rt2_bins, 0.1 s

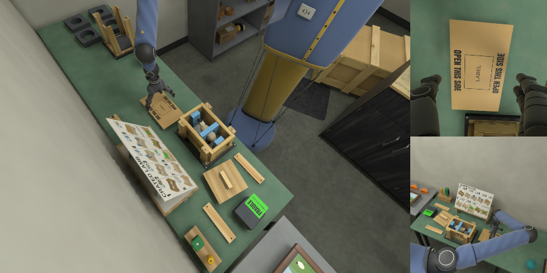R 612 -602 102, -1 0 -100, -93 37 1, 152, tips 0 -92 176, 15 91 178, -15 90 178. Base. Camera 1121 -85 1059, -40 -15 -90, -47 88 6

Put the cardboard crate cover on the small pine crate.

0 128 128 121 128 128 128 0 128 128 128 128 128 128 128 128 128 128 128 128
